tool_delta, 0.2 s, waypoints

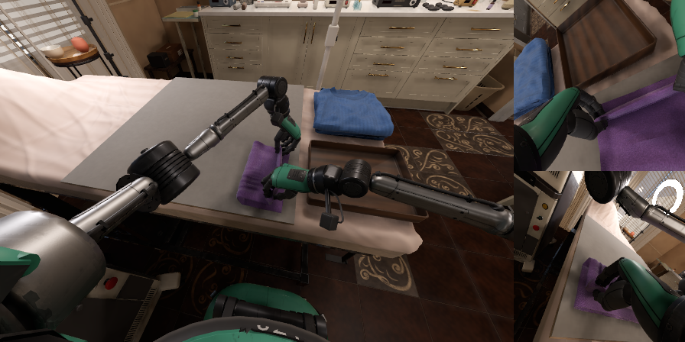R 34 431 249, -27 95 12, -87 -30 40, 4, tips 15 41 122, 20 59 125, 4 61 126, -13 58 123, -28 56 109. L 71 432 432, -31 95 0, -95 -31 2, 5, tips 17 -38 124, 21 -59 125, 4 -57 125, -13 -54 122, -28 -56 109. Base. Head 10 42. Camera 1249, -2 78 62, 100 3 0

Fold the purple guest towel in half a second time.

R501499500505500500496t501508497i500491497m500495498r500497499l500501500 L499498499505500500495t500489495i499508498m500502499r500500500l500500500 B500500500
